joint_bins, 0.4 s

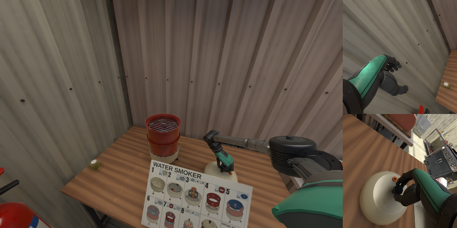R joints 64 56 -89 64 -110 97 -24, 400 -502 94, 0 1 -100, -82 -57 0, 23, tips 15 28 124, 24 66 125, 6 66 125, -9 40 58, -21 41 53. L joints 78 50 -29 101 43 -95 31, 560 319 613, 37 8 -92, -91 -15 -38, 58, tips 15 -10 124, 21 -83 125, 4 -83 126, -13 -84 122, -27 -86 109. Torso joints 345. Base. Head -23 26. Camera 102 -36 691, 81 -35 -47, -38 -92 1

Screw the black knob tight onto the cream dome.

125 102 148 56 167 145 173 56 125 116 131 129 136 130 128 136 131 128 128 129 128 128 128 128 128 128 128 128 128 128 154 128 128 128 128 128 128 128 128 128 128 128 128 128 128 128 128 128 128 128 128 128
